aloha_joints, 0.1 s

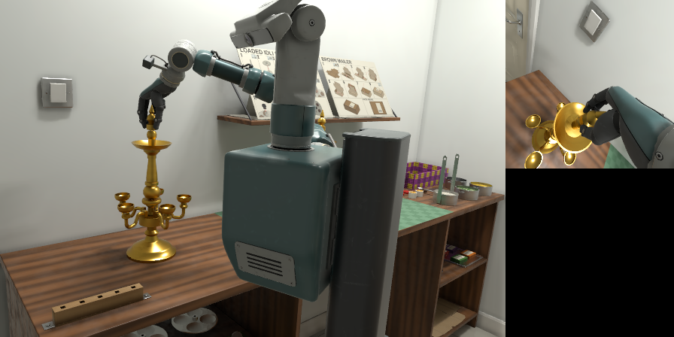R joints 129 51 -105 86 89 -78 41, 612 -252 401, 1 2 -100, 99 -11 1, 22, tips 16 27 124, 24 64 125, 6 65 126, -9 40 58, -21 40 52. Torso joints 677. Base. Camera -235 632 534, 48 -85 -21, -86 -50 5
[2.249, 0.885, -1.841, 1.505, 1.557, -1.354, 0.724, 0.23, 0.016, 0.027, 0.124, 0.024, 0.064, 0.125, 0.006, 0.065, 0.126, -0.009, 0.040, 0.058, -0.021, 0.040, 0.052, 0.677, 0.000, 0.000, 0.000]

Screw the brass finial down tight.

[2.300, 0.755, -1.946, 1.490, 1.456, -1.553, 1.253, 0.07, 0.018, 0.043, 0.120, 0.022, 0.055, 0.122, 0.006, 0.054, 0.122, -0.010, 0.041, 0.057, -0.021, 0.041, 0.051, 0.678, 0.000, 0.000, 0.000]
